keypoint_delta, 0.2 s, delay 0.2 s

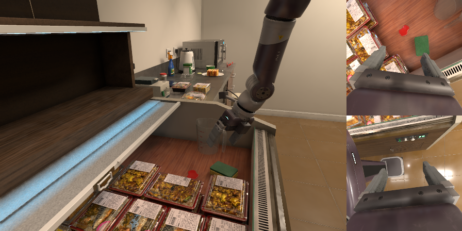R 583 78 444, -42 90 10, 28 2 96, 94. L 156 352 636, -37 90 25, 85 22 48, 94. Camera 544, -1 37 93, 100 3 0

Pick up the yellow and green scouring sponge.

R500500500500500500500500500 L533565547499483531525521487
